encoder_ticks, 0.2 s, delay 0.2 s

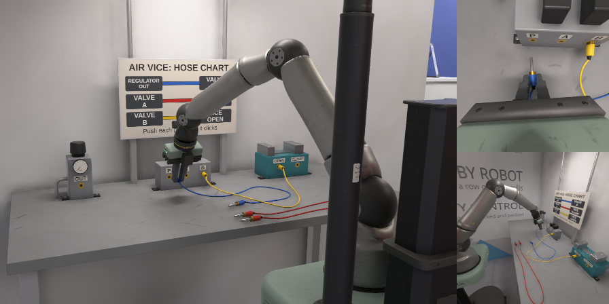R joints -12 35 14 89 -25 36 32, 657 216 65, 40 3 -92, 12 -99 2, 14. Torso joints 444. Base. Camera -667 639 438, 89 -40 -20, -41 -91 2
1915,2448,2208,3060,1762,2462,2413,14,444,0,0,2048

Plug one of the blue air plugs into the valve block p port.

1884,2485,2179,3016,1720,2460,2527,0,443,0,0,2048
